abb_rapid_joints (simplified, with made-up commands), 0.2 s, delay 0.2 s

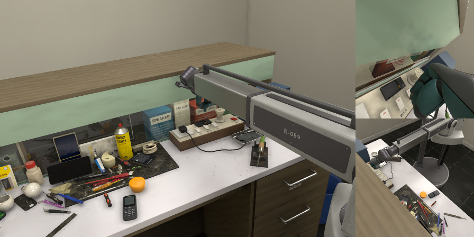R joints 44 89 290 -35 -77 73, 574 -645 147, 0 0 -100, -38 -93 0, 0, tips 23 47 81, 17 52 120, 6 38 89, -10 33 85, -21 33 76. Torso joints 615. Camera 278 444 653, 34 -84 -43, -94 -34 -8
MoveAbsJ [44.1,89.4,289.9,-35.1,-76.6,72.6], v10, fine, tool0;
g_MoveTo 0.0;
Set_thumb [22.9,46.6,80.8];
Set_index [17.4,52.0,119.7];
Set_middle [6.3,37.8,89.4];
Set_ring [-9.8,33.4,84.9];
Set_little [-21.0,33.4,75.5];
Set_torso [615.2];

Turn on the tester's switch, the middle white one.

MoveAbsJ [44.1,87.6,291.8,-35.2,-75.3,73.5], v150, fine, tool0;
Set_thumb [21.4,45.1,80.0];
Set_index [17.9,49.5,119.4];
Set_middle [6.0,36.3,87.2];
Set_ring [-8.7,30.9,78.4];
Set_little [-18.9,31.9,70.6];
